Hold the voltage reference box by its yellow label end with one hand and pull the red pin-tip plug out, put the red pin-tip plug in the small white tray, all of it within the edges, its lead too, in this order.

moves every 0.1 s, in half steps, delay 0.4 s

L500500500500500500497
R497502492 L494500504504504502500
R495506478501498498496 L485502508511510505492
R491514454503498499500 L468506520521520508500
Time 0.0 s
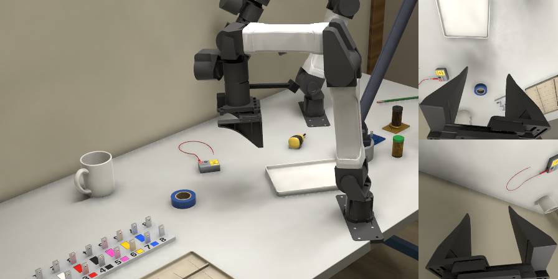C526 R514680714454588486507488401075 L526681608500600501502501400075

R487524422504498497497 L447512532531530513493
R480530399504498497500 L428516543540536517500
R474534385504502500500 L413522551546542520492
R467534380504504502500 L403524557549546522500
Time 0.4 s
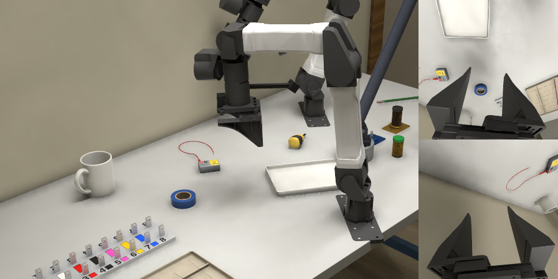C526 R514680713454588486507488401071 L525681608500600501502501400064

R462530377503506504495 L397524561553548524493
R459526373501508507500 L394522562554548526500
R456524372500508509500 L394522562556548527492
R457528370498508508500 L395524560556548527500
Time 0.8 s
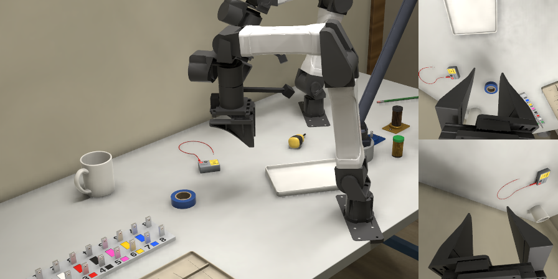C526 R515685701459590485513490401068 L520683611497599515490514402049

R458532371499506506496 L398526559556550527496
R458538371500506504500 L398526559555550529500
R459540369500504504500 L400528558557550530500
R463544371500502504500 L403528557557548530500
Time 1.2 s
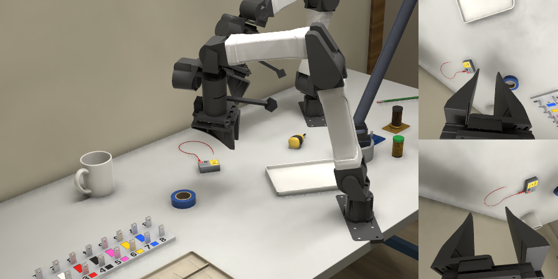C526 R512690685461591487515493401063 L509687617495594535472532410034

R466550370500502504500 L408528557557548530500
R470554379501502503500 L411528555557548530500
R472556388501502503500 L415526552557548530500
R477552406499502502500 L427522545553544528500
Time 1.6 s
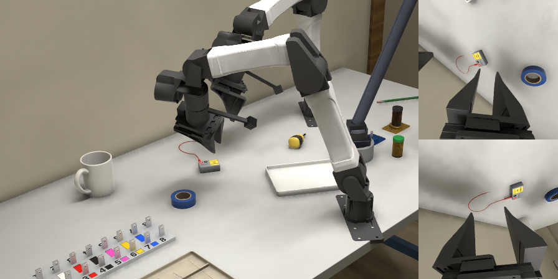C526 R508696669462592489515494401059 L497692623496584554453546425030

R480544428499502502500 L440514535548538525500
R484530450499502502500 L458508526539530521500
hold
hold
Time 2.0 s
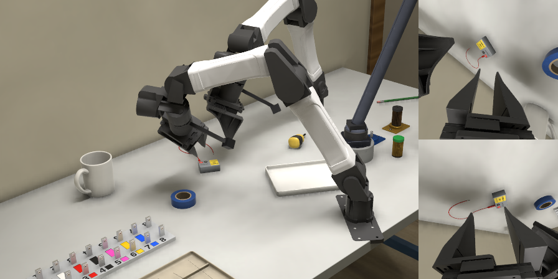C526 R506702656462592490517496401059 L488696629499573569439554442030

R489500481
R490500484
hold
R484518488502498501500
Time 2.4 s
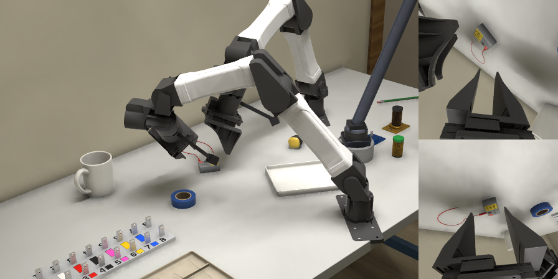C526 R504708648464593491517496401059 L482698633504560580426556462030

R471540490507492495494
R461564492510486489500
R457586497514480485497
R462588504515480483500
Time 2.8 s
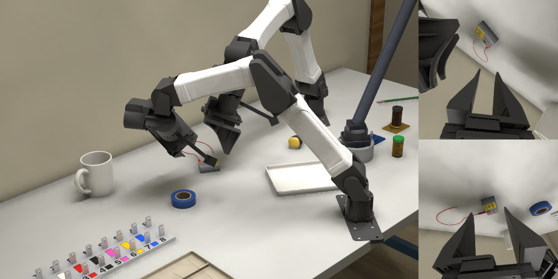C526 R504708648463592490516496401059 L481698633505558582424555466030

R469574505511482486500
R479550501
R487526496
R492518494499492497460
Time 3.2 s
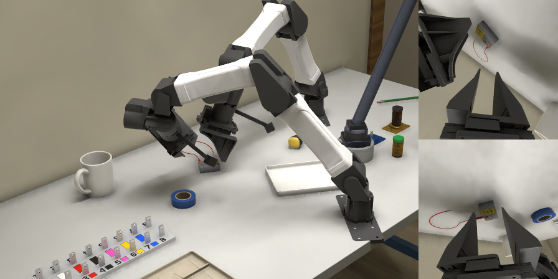C526 R500714647467594493520499402050 L481698633505557582424555466030

R492516494499496497460
R494516499501498498465
hold
R494514499 L496504503
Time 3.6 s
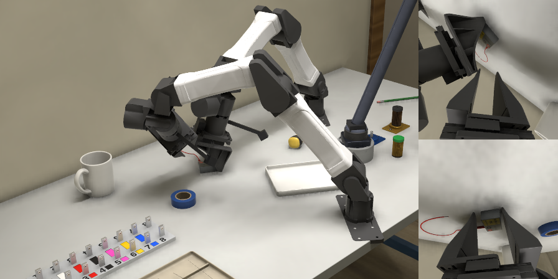C526 R498720648471596495525502403040 L481698633505557582424555466030

R493508496500496500500 L496502507
R491500496500494504500 L500502513
R489488495500484513500 L502504523504500500500
R488478492500472522500 L507504532504500500497
R486466491500464531500 L509506540506498501500
R486456493501456538500 L516504545
R485448495501452543500 L516498550506498501500
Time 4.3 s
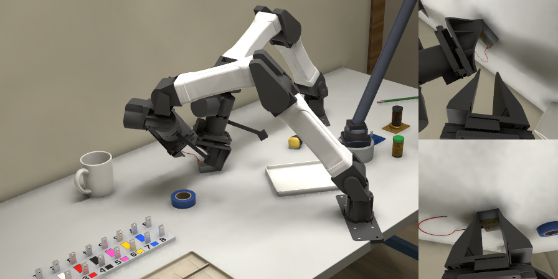C526 R498720648471596494526502404034 L481697634505557582424555466030

R481440493500450547500 L509486549
R476440495499450548500 L502478546510498507500
R473446496500452547500 L500476540
R472456498500458542500 L499480533
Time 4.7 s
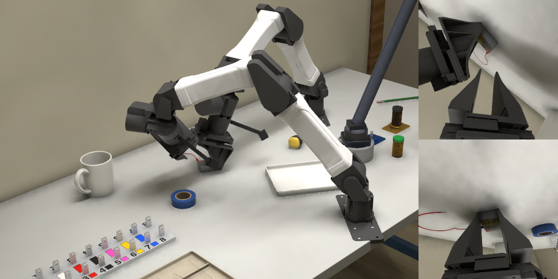C526 R498720648465593492538506408034 L483701637506557582425557466027

R476464495500464536500 L500482527
R478470494499472529500 L501482521507498504500
hold
hold
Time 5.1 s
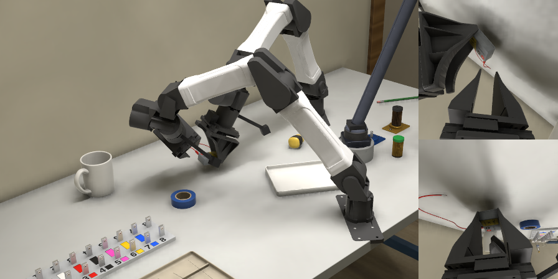C526 R498715649454587484554513417034 L484702643506556583425557466027

L505478509
hold
hold
hold
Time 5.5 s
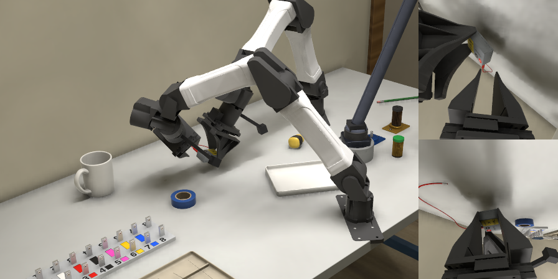C526 R496714649448583480562520424034 L484702644505555583425557466027

L508486520504500502500
L511498532503498499497
L511512541500496496500
L509524546499494493497
L505524540
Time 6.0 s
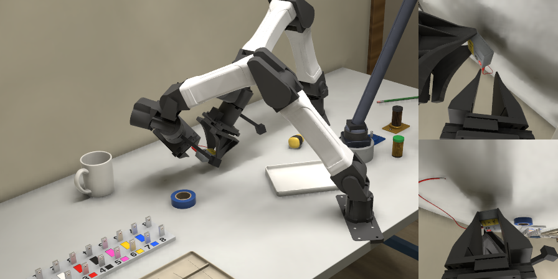C526 R495713649447582479563521425034 L484702645504555583426557466027

L499522530
L498520519
hold
hold
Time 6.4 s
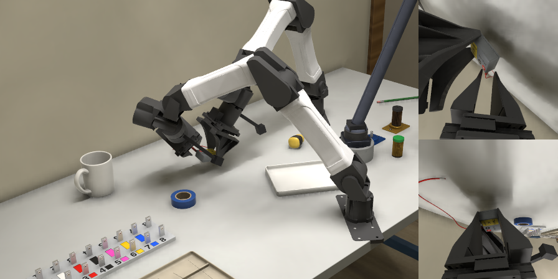C526 R495713649447582479563521425034 L485704648506555584427559466022

L500516504496498498478
hold
hold
hold
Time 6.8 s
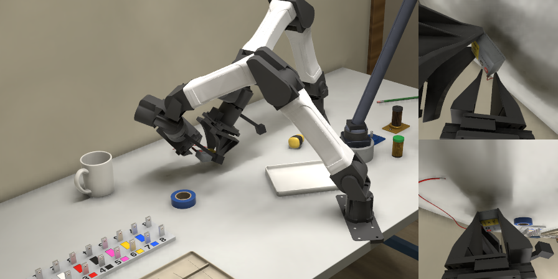C526 R495713649447582479563521425034 L485704652504554584428560465022

L500514504
R501482494494496504500 L492504512500500504500
R504486491493492501500 L482494523503500508500
R508488488490488497500 L470484534505502513500
R511490486490486493500 L460472545507502517500
R516494481487482489500 L450462553512504521500
R523498476486480487500 L445452558515504525500
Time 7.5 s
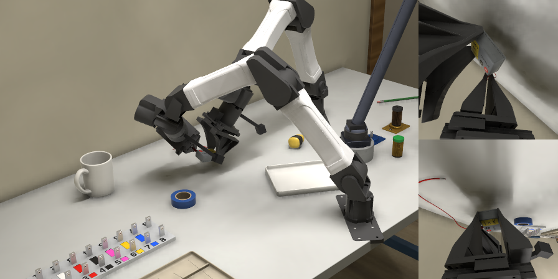C526 R495713649447582479563521425034 L485704652504554584428560465004

R536502467484474483500 L445444562515506528500
R546506460482472478500 L447438563517506528500
R552508457482470478500 L451440560518506527500
R550510462
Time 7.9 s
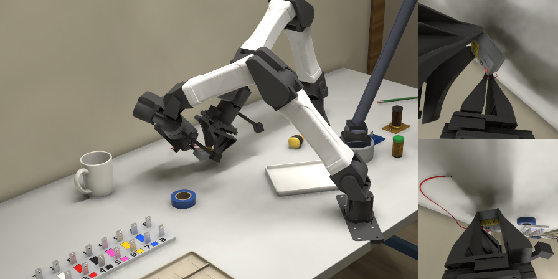C526 R494713650447582479563521425034 L484704654503554584427559465004

L478472532512504512500
hold
hold
hold
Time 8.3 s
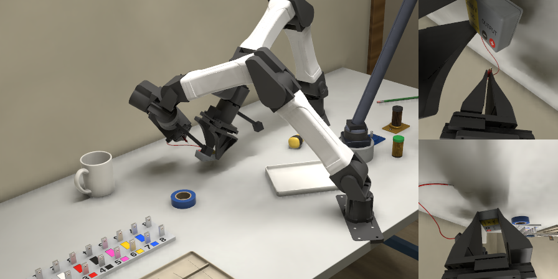C526 R495713648452583473567515428034 L478699659500551586422553468004

R505502498500504496500 L492498489
R502506501502514492500 L490490466503500499500
R501512503503528488500 L482474431499500502500
R498520504506540483500 L475460397496498505500
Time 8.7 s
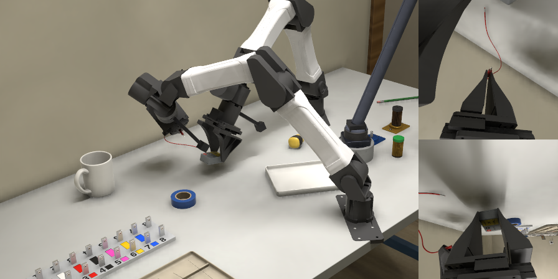C526 R498714646458585468572510431034 L476695662498548588418550471004

R495524502508550479500 L472442366491496509500
R495530506509556478500 L475426350488496512500
R497532512510560476500 L489418348484498514500
R499534515512562475500 L507410354483500516500
R501532516512562475500 L526402364482500518500
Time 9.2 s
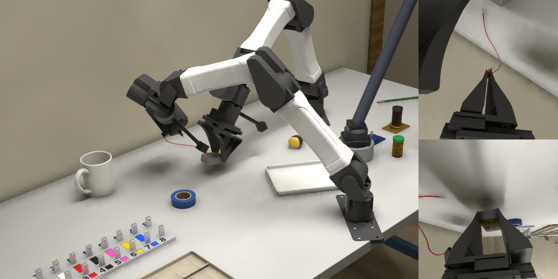C526 R498714646459586470569508428034 L475694657497549587419550470004

R500530518512562475500 L545396366481498522500
R500526518511556478500 L568386375480498523500
R502522519510550480500 L585380386478496527500
R503518517 L607386403477496529500
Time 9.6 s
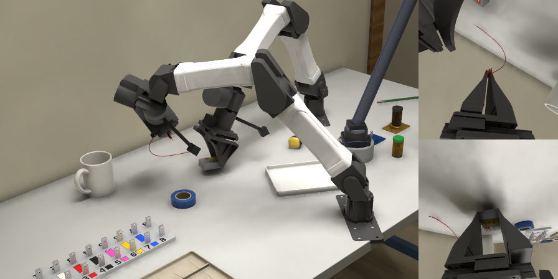C526 R498718645462590480553504415034 L468686638490552585417543464004

R502518514507528490524 L629404423477496524500
L643424445476494522500
L647438463477494520500
L653450479478492518500
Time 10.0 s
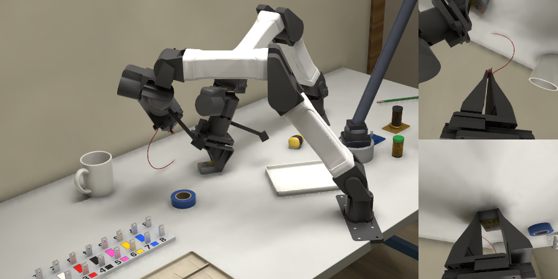C526 R497720646467594491534502406034 L472674621483557581415533459004

R501516498502506496500 L655458489480492515500
R506502501 L654466504483492512500
R517482506 L652474516
R538454523502502496500 L651480524491494500500
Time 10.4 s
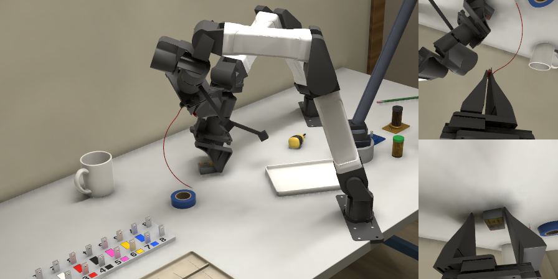C526 R498720648469595496525504403058 L489660613475560576413521455004

R562424541 L649488528495492493500
R586396566501500498500 L651494533495492487500
R606378583 L654500535497492479500
R615378592497498501500 L658508537497490474500
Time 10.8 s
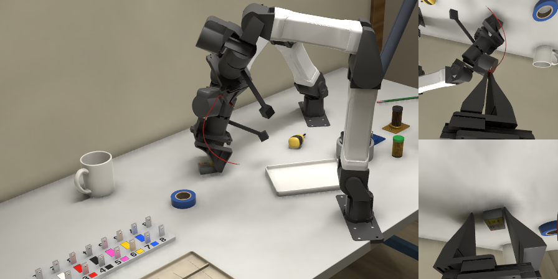C526 R498720648470595496523504403058 L510654612470563571413511453004

R620396601 L657512539497490470500
R620418610 L652514539498488468500
R619434616 L641514535496486467500
R615444616 L617514528498482468500
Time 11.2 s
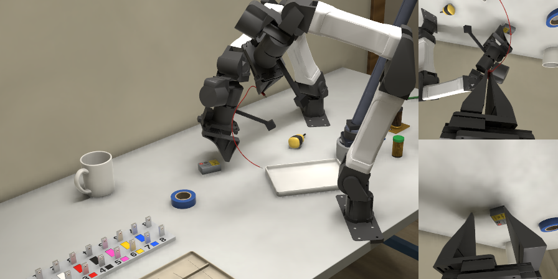C526 R505712653470595497523504403058 L530650618470564571412510454004

R606448612 L591514522496480471500
R590460595 L564512515496478476500
R571472577 L539510512
R549488555 L519508507497480488500
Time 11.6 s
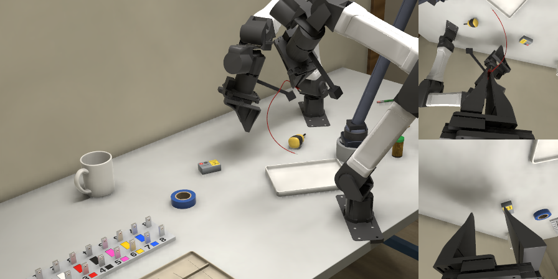C526 R520698665469595493525501403058 L551650625479565573411518458004

L507506504499484493500
L499504502
hold
hold
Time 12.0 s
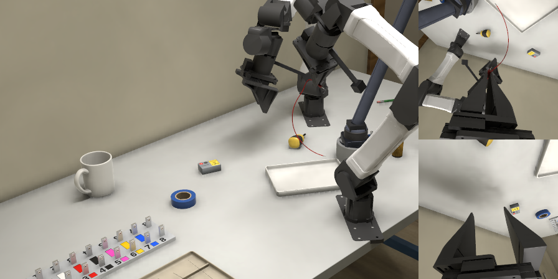C526 R531691676469595493525501403058 L564651628485568572414527457004

hold
hold
hold
hold
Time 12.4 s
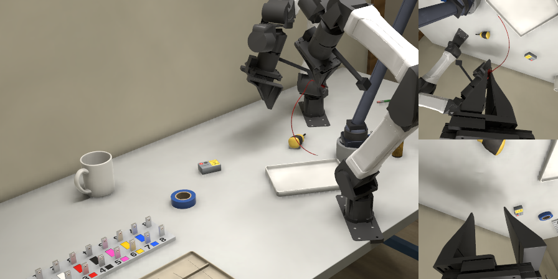C526 R535690680471595495524502403058 L565651628484570570418529451004

hold
hold
hold
hold
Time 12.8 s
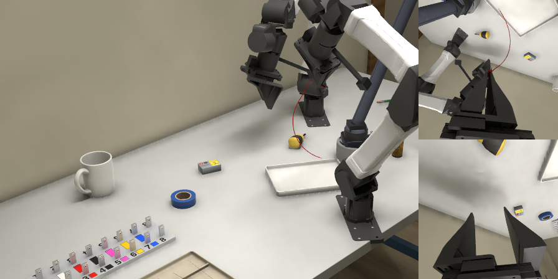C526 R535690680471595495524502403058 L565651628483570570418530451004

hold
hold
hold
hold
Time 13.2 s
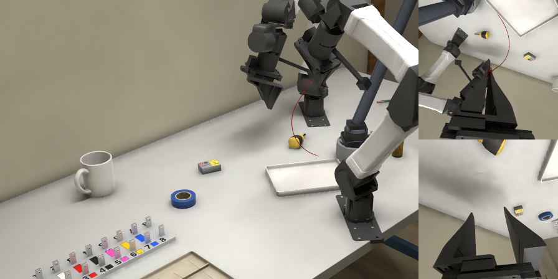C526 R535690680471595495524502403058 L565651628483570570418530451004

hold
hold
hold
hold
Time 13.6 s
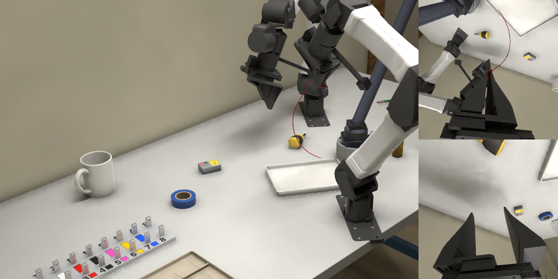C526 R535690680471595495524502403058 L565651628483570570418530451004

L499518502500494500500
L502540501496488498500
L504576502495482497500
L506610501493474496500
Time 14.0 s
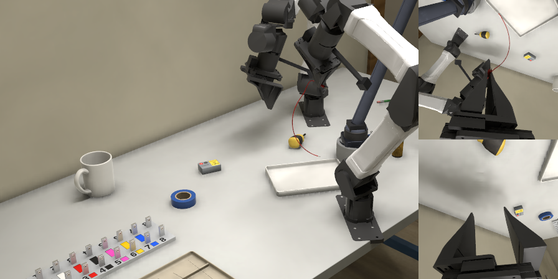C526 R535690680471595495524502403058 L565651628483570570418530451004

L505634503492468498500
L503646504494464499500
L500646509496460500500
L497644512499458502500
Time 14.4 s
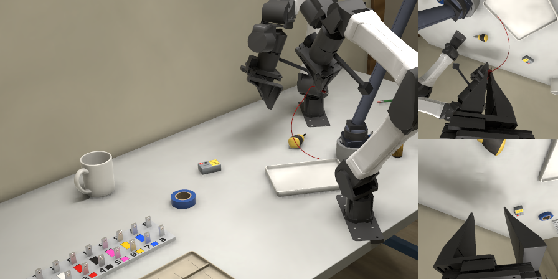C526 R535690680471595495524502403058 L567657628483572567420530448004

L497644514501456503500
L499644515501456503500
L499634515503456504500
L497622514504454502500
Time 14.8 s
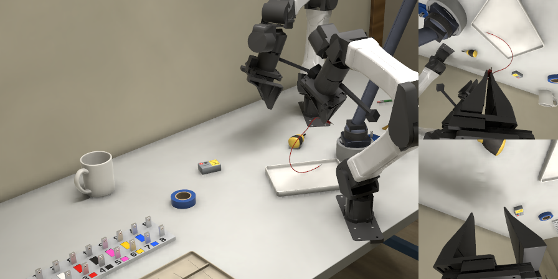C526 R535690680471595495524502403058 L570678626479578559426526439004

L495600515505454503500
L490580515505456503500
L489560517508462502500
L489542517508470502500
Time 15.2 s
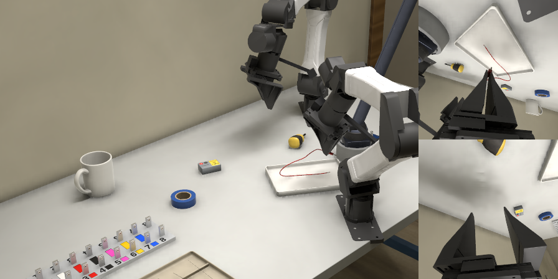C526 R535690680471595495524502403058 L572697625473582551433523429004

hold
hold
hold
hold
